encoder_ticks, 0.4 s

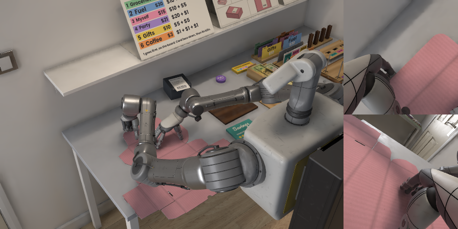R joints 55 29 -67 90 69 -48 -12, 630 39 17, 1 4 -100, 24 97 4, 104, tips 9 -10 133, 25 112 135, 7 111 136, -11 113 131. L joints 48 18 -32 68 31 -80 25, 754 148 29, -26 5 -97, -95 17 26, 33, tips 14 -16 125, 16 -85 127, 7 -47 80, -11 -43 71. Torso joints 704. Base. Camera -405 729 1198, 64 -44 -63, -58 -81 -3
2679,2379,1286,3072,2836,1503,1917,104,9,-10,133,25,112,135,7,111,136,-11,113,131,2595,2250,1681,2826,2399,1137,2333,33,14,-16,125,16,-85,127,7,-47,80,-11,-43,71,704,0,0,2048

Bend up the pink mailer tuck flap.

2688,2359,1269,3039,2837,1480,1927,104,9,-10,133,25,112,135,0,122,136,-11,113,131,2463,2312,1685,3073,2315,1210,2363,31,14,-15,125,17,-79,125,7,-47,80,-11,-43,71,702,0,0,2048
